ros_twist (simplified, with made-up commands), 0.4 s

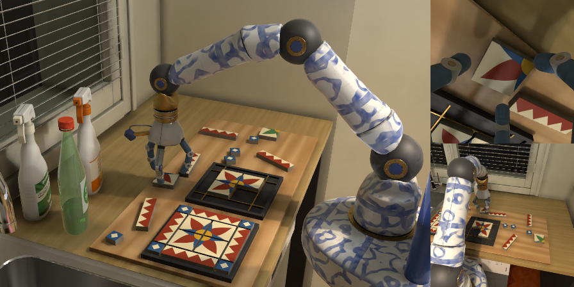R 579 169 48, 0 0 -100, 36 -93 1, 72, tips 0 -44 146, 38 22 147, -38 22 147. Base. Camera -154 1077 725, 48 -75 -45, -83 -56 4

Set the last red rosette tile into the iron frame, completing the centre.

twist: {linear: {x: 0.001, y: -0.001, z: -0.036}, angular: {x: 0.00, y: 0.00, z: 0.02}}
gripper: {position: 0.071}
thumb: {thumb_x: 0.000, thumb_y: 0.004, thumb_z: 0.000}
index: {index_x: -0.004, index_y: -0.002, index_z: 0.000}
middle: {middle_x: 0.003, middle_y: -0.003, middle_z: 0.001}
cmd_vel: {linear: {x: 0.000, y: 0.000}, angular: {z: 0.000}}
